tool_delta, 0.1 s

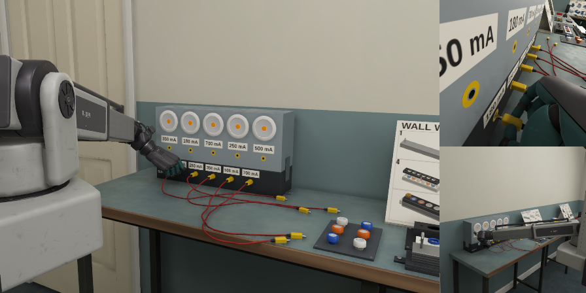R -160 355 1339, 23 87 44, 88 0 -47, 0, tips 19 36 104, 19 59 104, 7 33 70, -8 28 64, -17 31 56. Base. Camera 1205, 0 18 98, 100 -1 0

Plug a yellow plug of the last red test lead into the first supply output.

R504501502500500500500t501505498i501494496m500500501r500500499l501500502 B500500500
